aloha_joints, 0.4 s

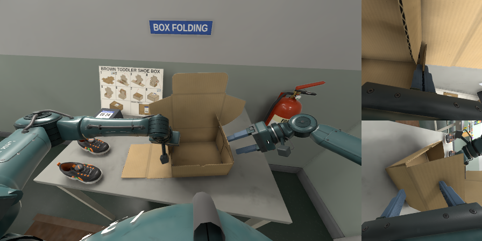R joints 62 60 -74 100 125 -57 19, 446 -151 136, -2 80 -60, -2 60 80, 78. L joints 71 39 -90 116 46 -81 81, 463 119 76, 43 0 -90, 0 100 0, 2. Torso joints 416. Base. Head 9 41. Camera 113 13 532, 74 11 -66, 15 -99 0
[1.245, 0.678, -1.566, 2.027, 0.811, -1.417, 1.411, 0.02, 1.088, 1.048, -1.292, 1.743, 2.174, -0.993, 0.338, 0.71, 0.416, 0.000, 0.000, 0.000, 0.151, 0.720]

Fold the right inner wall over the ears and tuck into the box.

[1.245, 0.678, -1.567, 2.035, 0.801, -1.420, 1.419, 0.00, 1.220, 0.921, -1.420, 1.802, 1.889, -0.985, 0.658, 0.71, 0.415, 0.000, 0.000, 0.000, 0.150, 0.719]
